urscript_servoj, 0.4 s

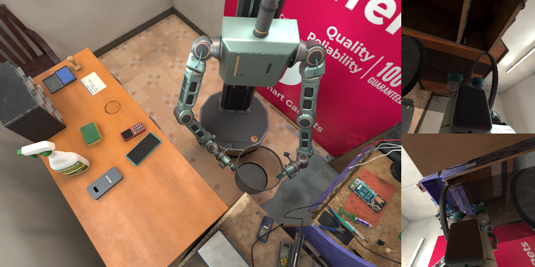R joints 36 19 65 61 -62 -7 -22, 504 -23 542, 69 72 5, -1 7 -100, 40. L joints 30 19 65 11 -85 -33 26, 527 220 539, 58 -81 4, 1 6 100, 40. Torso joints 540. Camera 845 -197 1821, -40 -3 -91, -7 100 -1
servoj([0.6310, 0.3360, 1.1274, 1.0672, -1.0800, -0.1295, -0.3851]) # right
rq_move(0) # right
servoj([0.5188, 0.3301, 1.1348, 0.1887, -1.4806, -0.5769, 0.4472]) # left
rq_move(0) # left
set_torso([0.540])

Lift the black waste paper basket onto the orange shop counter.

servoj([0.6169, 0.3135, 1.1422, 1.0372, -1.0785, -0.1310, -0.3774]) # right
servoj([0.5223, 0.3450, 1.1749, 0.2631, -1.4316, -0.6087, 0.3700]) # left
set_torso([0.586])
